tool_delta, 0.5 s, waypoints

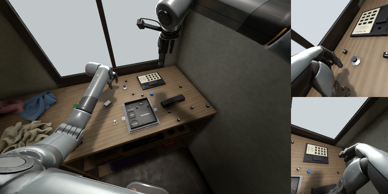R 75 261 473, 0 100 0, 20 0 98, 96, tips 17 -13 122, 29 106 123, 6 107 125, -18 107 121. L -232 552 614, 0 100 1, -26 1 -97, 32, tips 17 -14 124, 27 -80 125, 6 -44 75, -13 -40 67. Base. Head 11 48. Camera 641, 0 75 66, 100 0 0

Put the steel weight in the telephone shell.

R500500500500500500500 L493611511500500515504t500503500i500498500m500500500r500501500
